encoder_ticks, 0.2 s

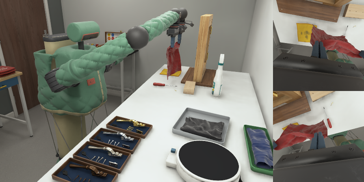R joints 120 -10 -82 75 -63 99 -91, 576 385 292, 0 0 -100, 0 -100 0, 2. L joints 148 75 -116 106 112 -116 32, 577 559 294, 0 0 -100, 0 -100 0, 2. Torso joints 457. Base. Camera 1004 -1059 558, -41 83 -39, 90 45 0
3408,1936,1114,2902,1334,3171,1017,2,3733,2906,731,3250,3320,733,2409,2,457,0,0,2048

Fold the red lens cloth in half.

3427,1933,1128,2877,1347,3194,1007,2,3802,2877,671,3224,3346,731,2399,6,457,0,0,2048
